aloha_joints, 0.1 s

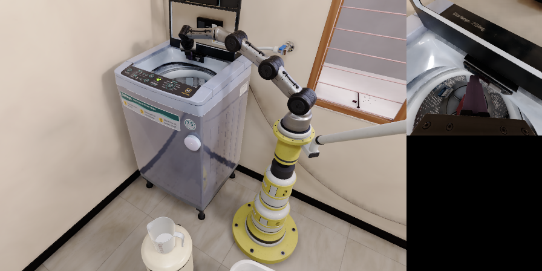R joints 50 57 3 40 -35 60 -113, 358 -622 972, -16 -60 -79, -97 26 0, 0. Camera 552 759 1574, -14 -75 -65, -98 19 -1
[0.881, 1.003, 0.055, 0.697, -0.615, 1.049, -1.970, 0.00]

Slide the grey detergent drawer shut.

[0.884, 1.002, 0.056, 0.698, -0.616, 1.046, -1.971, 0.00]
